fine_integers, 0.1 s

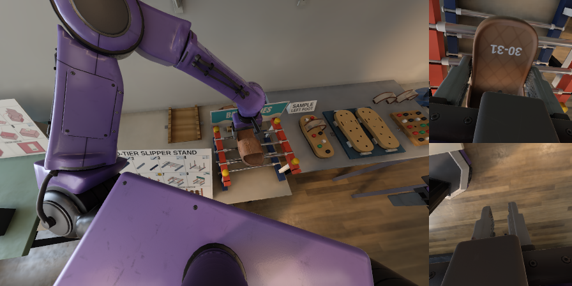R 300 -460 332, 0 0 -100, 44 -90 0, 22. L 439 -13 237, 5 -11 -99, 43 -89 12, 76. Base. Head 17 63. Camera 110 19 751, 43 13 -89, 30 -96 0
29993,-45970,33210,-30591,-7149,-6,2228,43938,-1272,23674,29461,6718,398,7578,0,0,0,2995,11004

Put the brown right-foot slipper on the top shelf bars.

30011,-45993,33199,-30592,-7154,9,2228,43466,-391,20463,29488,6648,354,6700,-1,-1,-1,2974,10990
